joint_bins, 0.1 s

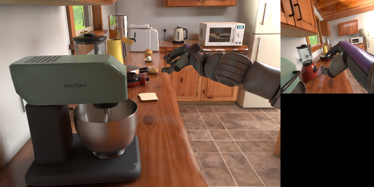R joints -63 105 19 -63 -40 109, 452 568 314, 46 76 -46, 85 -23 47, 38, tips 15 22 121, 21 74 123, 4 75 123, -12 77 120, -28 78 107. Torso joints 638. Camera -234 637 477, 93 2 -36, 2 -100 -1

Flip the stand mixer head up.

132 126 127 128 145 122 115 128 128 128 128 128 128 128 128 128 128 128 128 128 128 128 128
